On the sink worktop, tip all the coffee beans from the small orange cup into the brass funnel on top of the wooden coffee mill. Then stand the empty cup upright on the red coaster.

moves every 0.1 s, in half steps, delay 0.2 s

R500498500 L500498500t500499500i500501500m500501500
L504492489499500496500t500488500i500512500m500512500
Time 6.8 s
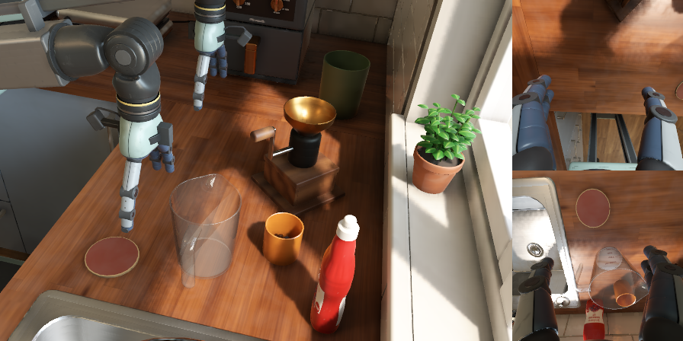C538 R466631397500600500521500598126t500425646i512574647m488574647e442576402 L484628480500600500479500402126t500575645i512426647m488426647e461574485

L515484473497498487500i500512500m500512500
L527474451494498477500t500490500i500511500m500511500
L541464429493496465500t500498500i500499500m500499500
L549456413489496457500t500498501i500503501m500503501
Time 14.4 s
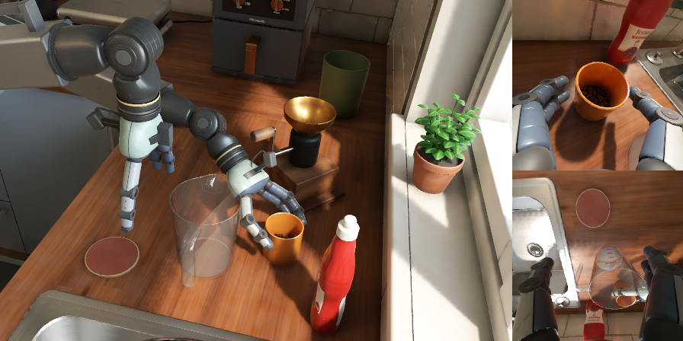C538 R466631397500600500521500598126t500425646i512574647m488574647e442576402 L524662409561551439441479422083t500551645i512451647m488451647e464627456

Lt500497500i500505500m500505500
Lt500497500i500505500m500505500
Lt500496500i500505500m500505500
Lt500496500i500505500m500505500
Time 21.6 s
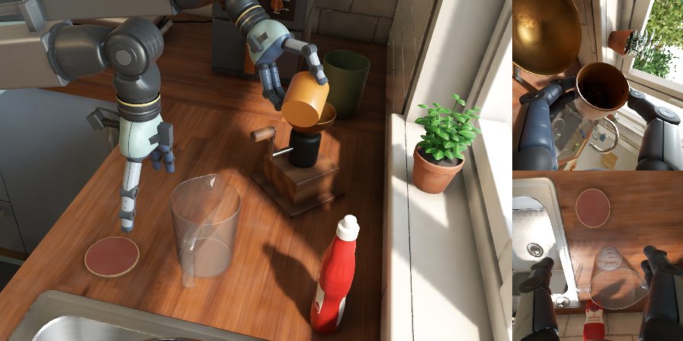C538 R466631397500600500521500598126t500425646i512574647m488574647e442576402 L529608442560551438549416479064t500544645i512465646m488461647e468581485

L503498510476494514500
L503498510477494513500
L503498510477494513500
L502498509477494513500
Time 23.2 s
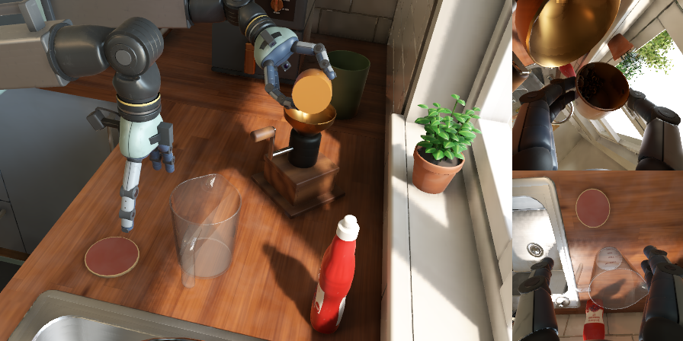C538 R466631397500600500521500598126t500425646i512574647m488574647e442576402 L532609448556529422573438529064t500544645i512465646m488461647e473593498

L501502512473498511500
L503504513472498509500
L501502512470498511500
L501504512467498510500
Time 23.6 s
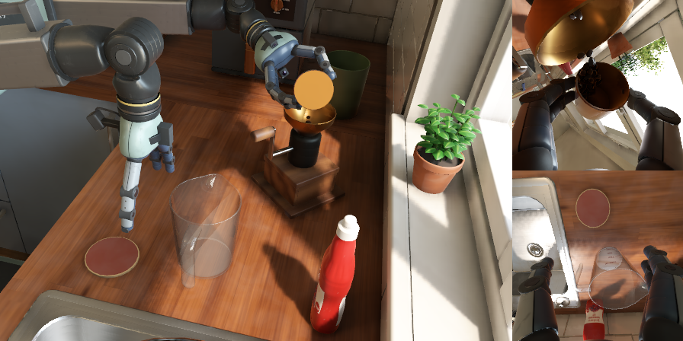C538 R466631397500600500521500598126t500425646i512574647m488574647e442576402 L533609450556521420576448539064t500544645i512465646m488461647e474598501

L500504513466498512500
L501504514465498510500
L501504514465498510500
L501504512468498508500
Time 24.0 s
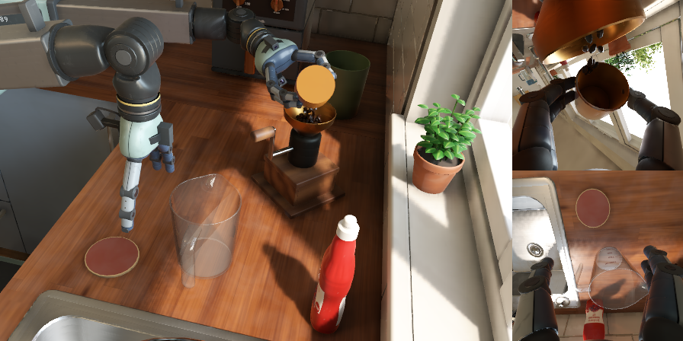C538 R466631397500600500521500598126t500425646i512574647m488574647e442576402 L533610452556510417578461548064t500544645i512465646m488461647e474604504

L500502510474500505500
L499502506482500504500
hold
hold
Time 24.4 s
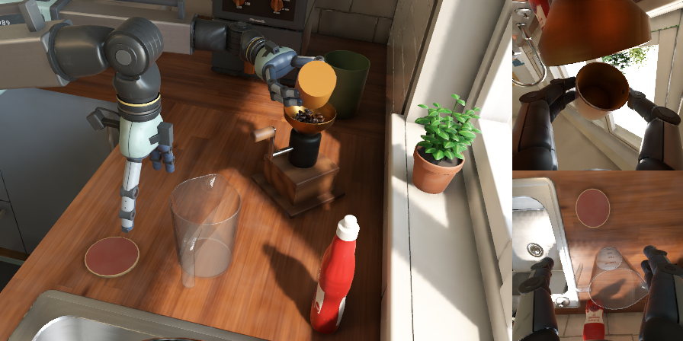C538 R466631397500600500521500598126t500425646i512574647m488574647e442576402 L534611454556498417580474555064t500544645i512465646m488461647e474611506

hold
hold
hold
hold
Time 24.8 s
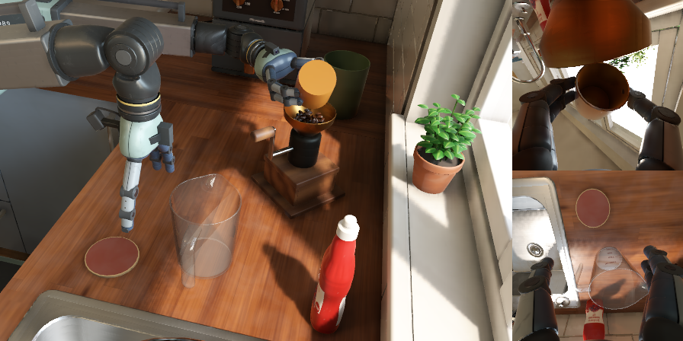C538 R466631397500600500521500598126t500425646i512574647m488574647e442576402 L534611454556496417580476555064t500544645i512465646m488461647e474613506

L499496498
hold
hold
L490478497506504495500
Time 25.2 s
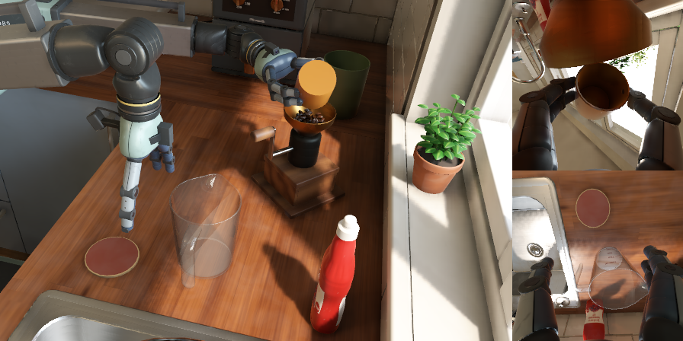C538 R466631397500600500521500598126t500425646i512574647m488574647e442576402 L534611454556496417580475555064t500544645i512465646m488461647e474613506

L479462496511508489500
L459450494520514480500
L443452492525518473500
L427464488528520468500
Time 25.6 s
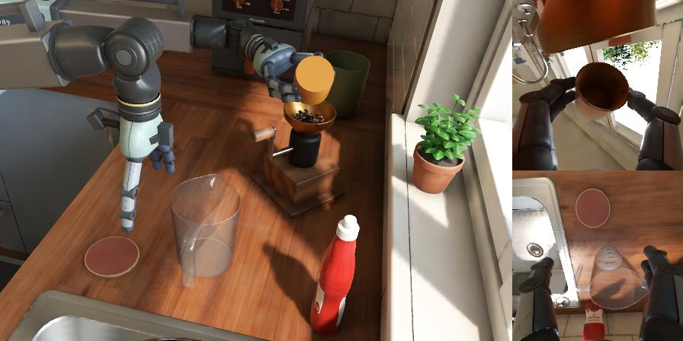C538 R466631397500600500521500598126t500425646i512574647m488574647e442576402 L532608453554497416580470552064t500544645i512465646m488461647e474610506

L419472487530522467500
L415484488530522467500
L415488488527524466500
L415494488527524466500
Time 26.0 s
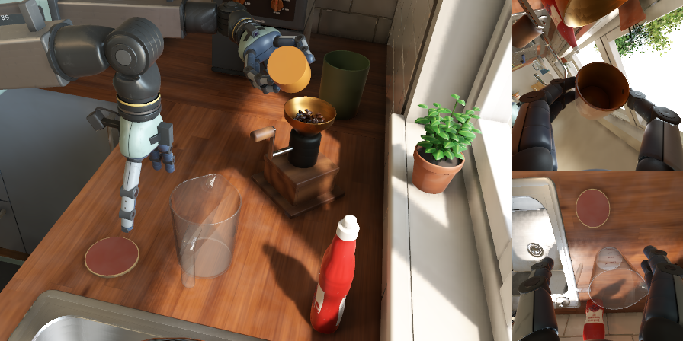C538 R466631397500600500521500598126t500425646i512574647m488574647e442576402 L520602452544502410578449537064t500544645i512465646m488461647e469603507

L417498489526524465500
L419502487526524465500
L420504486526524465500
L422506485524524463500
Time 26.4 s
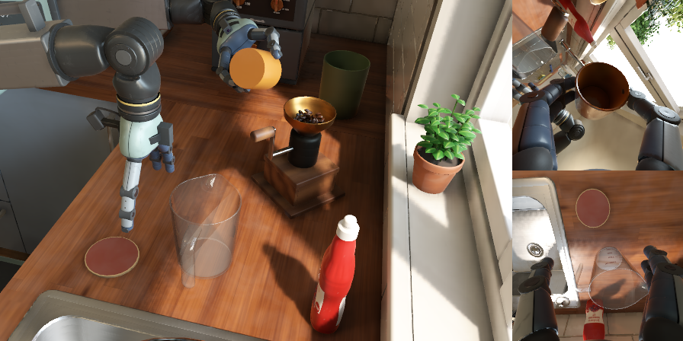C538 R466631397500600500521500598126t500425646i512574647m488574647e442576402 L506602450533509406569430517064t500544645i512465646m488461647e462598508

L422508485524522463500
L425512485523522461500
L426512484523522461500
L428514483523522461500
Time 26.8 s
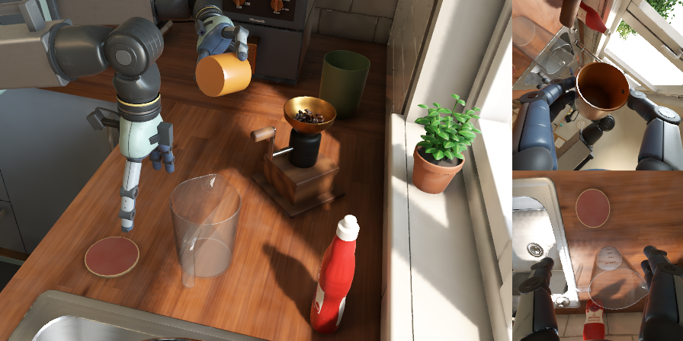C538 R466631397500600500521500598126t500425646i512574647m488574647e442576402 L493603447523517404554416498064t500544645i512465646m488461647e455596507

L428516483523522461500
L430518482522520460500
L431520480522520460500
L434520478522520460500
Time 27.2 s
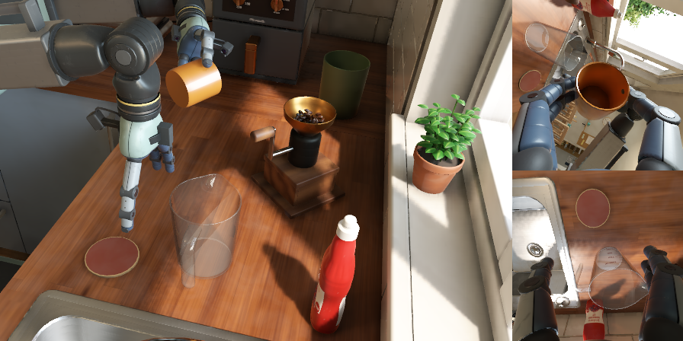C538 R466631397500600500521500598126t500425646i512574647m488574647e442576402 L481607445516525405532407481064t500544645i512465646m488461647e447594505

L436522477522520460500
L439524477521518458500
L439526474519518460500
L442528472519516460500
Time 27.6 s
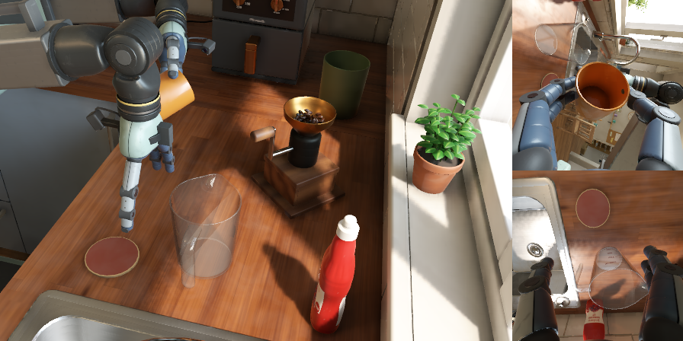C538 R466631397500600500521500598126t500425646i512574647m488574647e442576402 L470611441513533407507406467064t500544645i512465646m488461647e438594502

L445530469521516458500
L447532468519516457500
L450534466519514457500
L453536463519514457500
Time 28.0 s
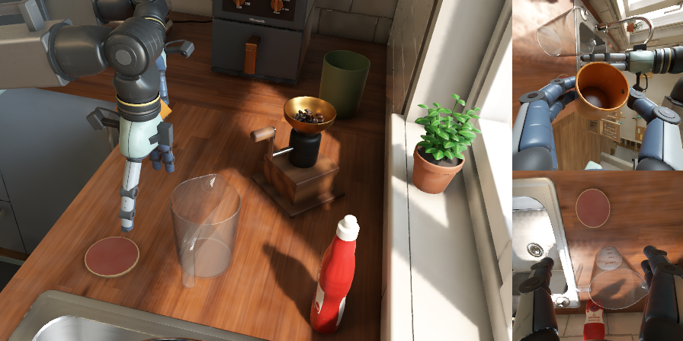C538 R466631397500600500521500598126t500425646i512574647m488574647e442576402 L460616437513540409481411458064t500544645i512465646m488461647e429595497

L456538461519512457500
L459542458521512456500
L463544456522512457500
L467546452522512457500
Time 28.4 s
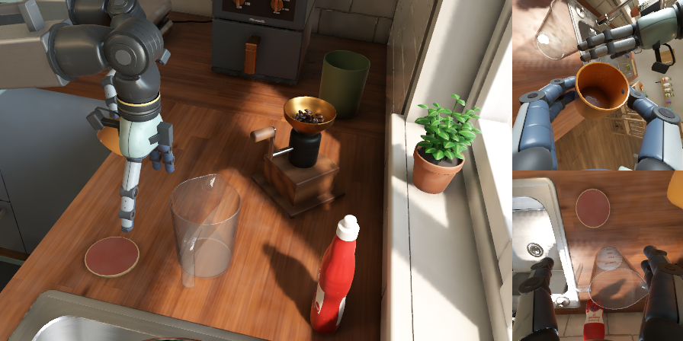C538 R466631397500600500521500598126t500425646i512574647m488574647e442576402 L453623431517546413456425451064t500544645i512465646m488461647e419597491

L472548448521510456500
L477552445521510456500
L481558441521508456500
L486562437522508457500
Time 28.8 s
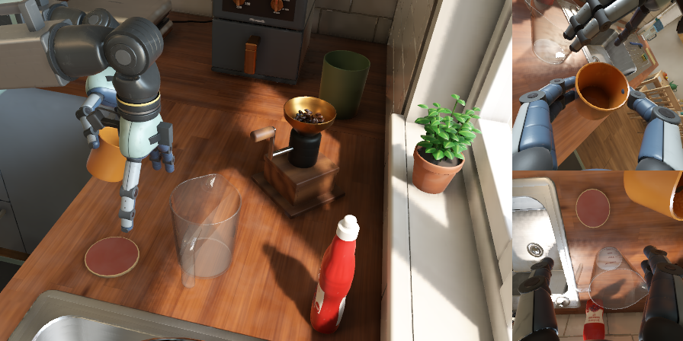C538 R466631397500600500521500598126t500425646i512574647m488574647e442576402 L447631422524552418436445447064t500544645i512465646m488461647e411601483

L492568435521508458500
L500574432518506465500
L504580431515504470500
L507578438
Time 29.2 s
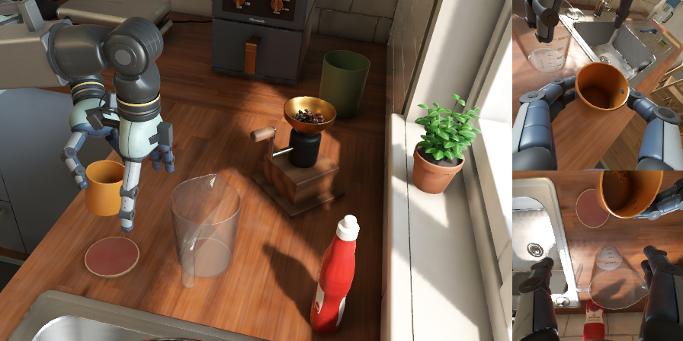C538 R466631397500600500521500598126t500425646i512574647m488574647e442576402 L446642412533554423422469445064t500544645i512465646m488461647e404608473

L507570451505502491500
L507554469
L505540481
L503528490
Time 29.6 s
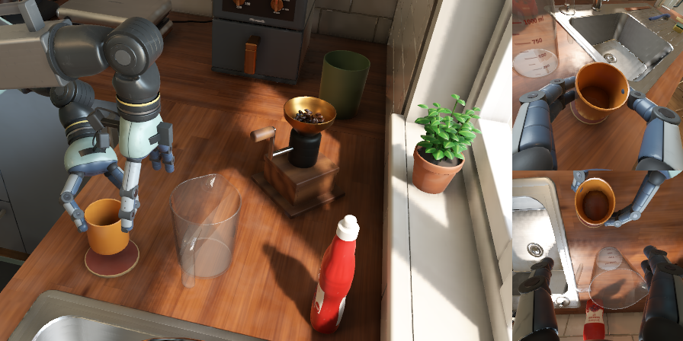C538 R466631397500600500521500598126t500425646i512574647m488574647e442576402 L447655402538554425419480445064t500544645i512465646m488461647e403618463

L501520494
L500512500
hold
hold
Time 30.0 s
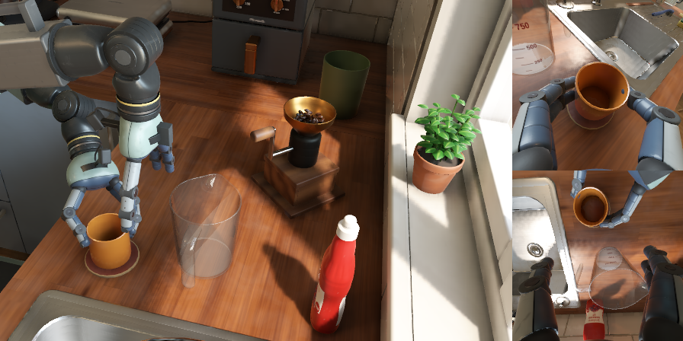C538 R466631397500600500521500598126t500425646i512574647m488574647e442576402 L448660400538554425419481445064t500544645i512465646m488461647e404623460

hold
L500498500
hold
hold
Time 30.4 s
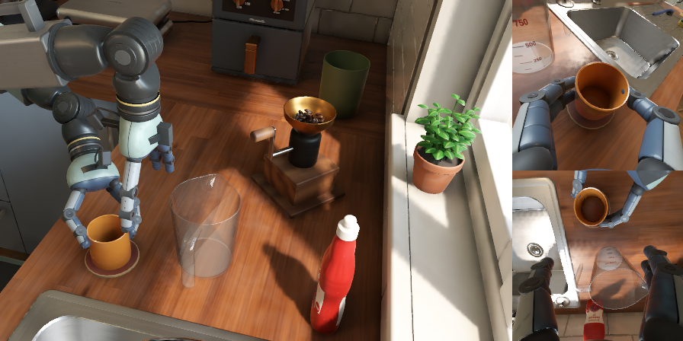C538 R466631397500600500521500598126t500425646i512574647m488574647e442576402 L448661400538554425419481445064t500544645i512465646m488461647e404623460

hold
L501498502
hold
hold
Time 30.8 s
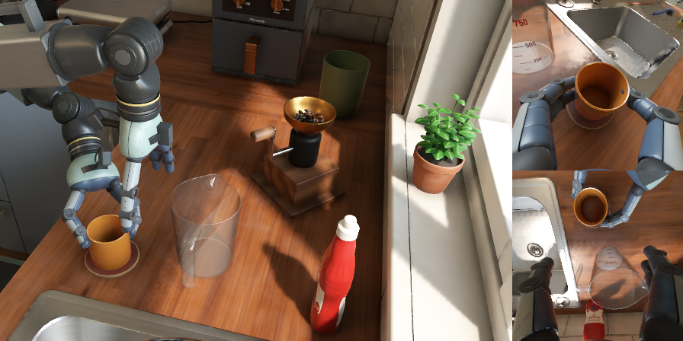C538 R466631397500600500521500598126t500425646i512574647m488574647e442576402 L448661400538554425419481445064t500544645i512465646m488461647e404623460

L500498500500498500500t500490499i500508499m500508499
Lt500499500i500501500m500501500
Lt500502500i500498500m500498500
L500496503500498500500t500504500i500496500m500496500
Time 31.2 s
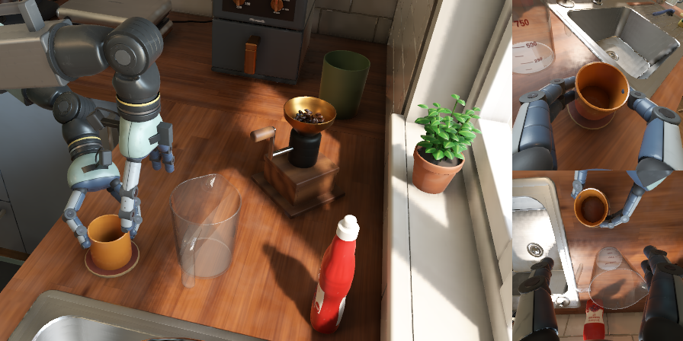C538 R466631397500600500521500598126t500425646i512574647m488574647e442576402 L448661400538554425419481445065t500545645i512465647m488461647e404623460

L495486509t500510500i500485500m500489500
L488476517t500515500i500480500m500484500
L478456530t500508500i500485500m500488500
L472438539t500502500
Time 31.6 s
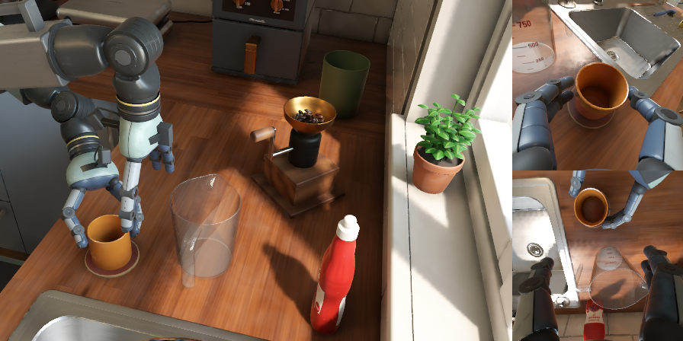C538 R466631397500600500521500598126t500425646i512574647m488574647e442576402 L447660401539555426420481444081t500552645i512455647m488453647e404623460

L471426541t500498500
L476424537
L483432526
L491444517
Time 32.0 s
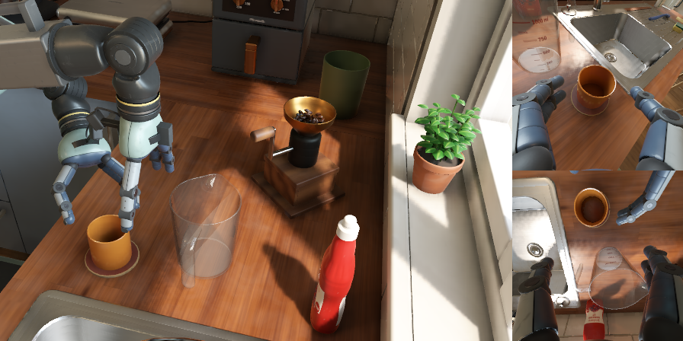C538 R466631397500600500521500598126t500425646i512574647m488574647e442576402 L443650407539555426420481444095t500557645i512444647m488445647e399616466

L496464508
hold
hold
hold
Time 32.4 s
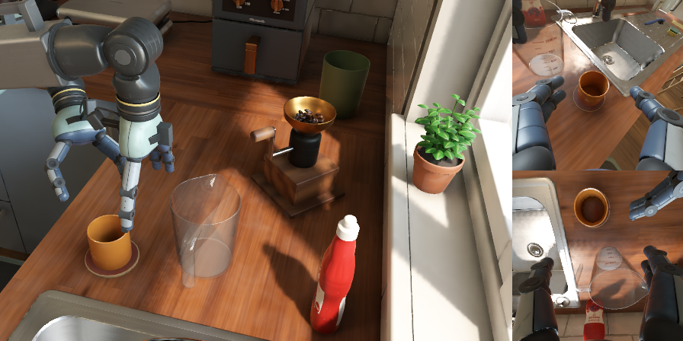C538 R466631397500600500521500598126t500425646i512574647m488574647e442576402 L442641410539555426420481444095t500557645i512444647m488445647e397608469

hold
hold
hold
hold
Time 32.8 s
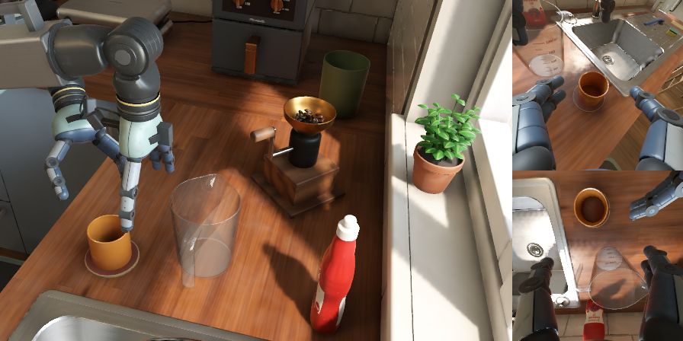C538 R466631397500600500521500598126t500425646i512574647m488574647e442576402 L442641410539555426420481444095t500557645i512444647m488445647e397608469

hold
hold
hold
hold
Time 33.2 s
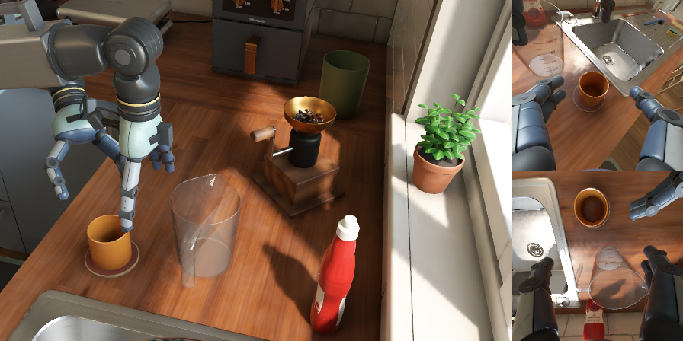C538 R466631397500600500521500598126t500425646i512574647m488574647e442576402 L442641410539555426420481444095t500557645i512444647m488445647e397608469

hold
hold
hold
hold
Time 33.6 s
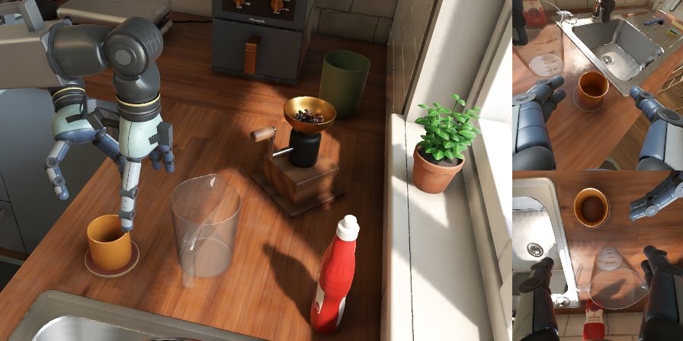C538 R466631397500600500521500598126t500425646i512574647m488574647e442576402 L442641410539555426420481444095t500557645i512444647m488445647e397608469

hold
hold
hold
hold
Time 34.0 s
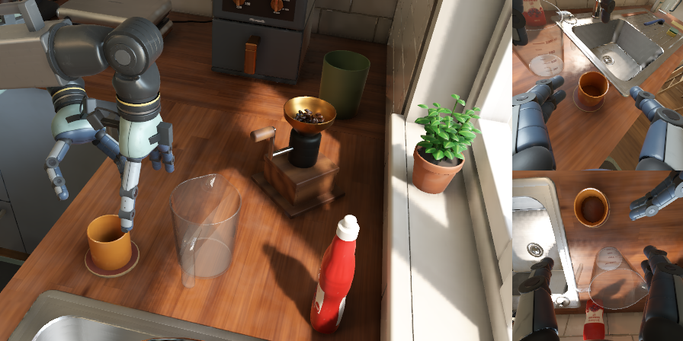C538 R466631397500600500521500598126t500425646i512574647m488574647e442576402 L442641410539555426420481444095t500557645i512444647m488445647e397608469

done
